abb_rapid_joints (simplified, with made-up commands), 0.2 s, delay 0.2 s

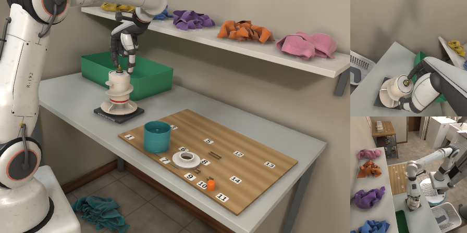R joints -24 15 83 12 87 -105, 522 350 216, 0 0 -100, -10 100 0, 46, tips 22 20 176, 23 112 178, 9 62 106, -14 57 94, -31 56 85. Torso joints 373. Base. Camera 19 -665 572, 54 71 -44, 82 -57 8
MoveAbsJ [-23.7,15.1,82.7,11.5,86.9,-105.3], v10, fine, tool0;
g_MoveTo 45.8;
Set_thumb [21.6,19.8,176.5];
Set_index [23.0,111.7,178.2];
Set_middle [9.1,62.2,105.6];
Set_ring [-14.2,57.0,93.7];
Set_little [-30.5,55.7,84.9];
Set_torso [373.2];
Set_base [0.0,0.0,0.0];

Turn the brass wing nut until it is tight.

MoveAbsJ [-20.9,17.1,80.0,10.8,89.7,-109.0], v100, fine, tool0;
g_MoveTo 48.8;
Set_thumb [20.7,19.8,176.0];
Set_index [20.6,116.2,178.4];
Set_middle [9.1,62.2,105.7];
Set_ring [-14.2,57.0,93.6];
Set_little [-30.2,55.7,85.0];
Set_base [0.2,0.1,0.0];
